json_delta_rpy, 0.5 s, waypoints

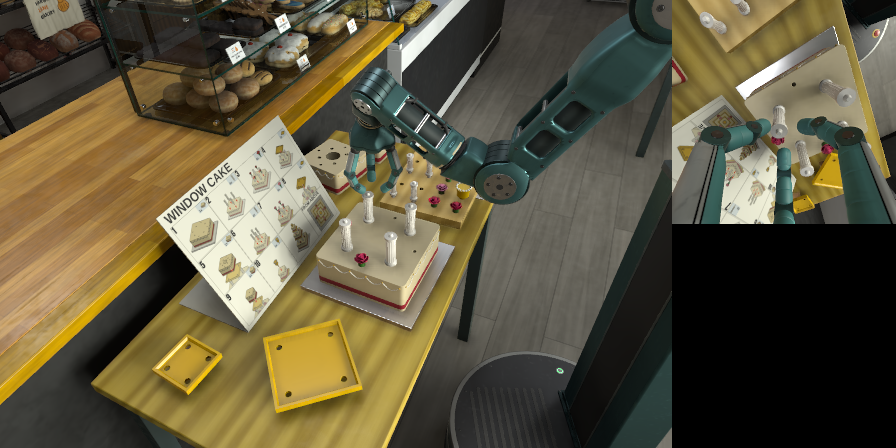R 465 -175 170, 1 6 -100, -9 99 6, 37, tips 0 -27 153, 23 13 153, -23 13 152. Base. Camera 442 666 782, 10 -75 -65, -100 -7 -7

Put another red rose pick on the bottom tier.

{"arm": {"position": {"x": -159.5, "y": -84.2, "z": -50.5}, "rotation": {"roll": -2.6, "pitch": 0.1, "yaw": 10.2}, "thumb": {"thumb_x": 0.0, "thumb_y": -0.1, "thumb_z": 0.0}, "index": {"index_x": -0.1, "index_y": 0.4, "index_z": 0.0}, "middle": {"middle_x": 0.1, "middle_y": 0.4, "middle_z": 0.0}}}
